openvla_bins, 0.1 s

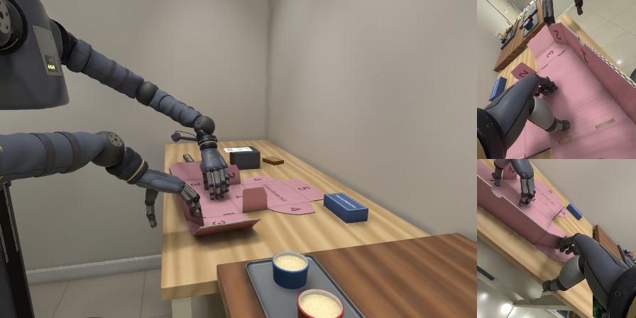R -155 136 722, 13 95 30, 91 -23 34, 79, tips 15 0 124, 21 94 126, 5 93 125, -13 95 122, -28 96 106. L -93 103 980, 1 97 24, -35 -22 91, 76, tips 15 -3 124, 21 -93 125, 4 -93 125, -12 -95 122, -28 -96 107. Base. Camera 357, 0 -97 -25

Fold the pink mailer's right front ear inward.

132 125 138 128 124 129 211 128 128 128 128 128 128 128 128 128 128 128 128 128 128 128 128 128 128 128 128 128 208 128 128 128 128 128 128 128 128 128 128 128 128 128 128 128 128 128 128
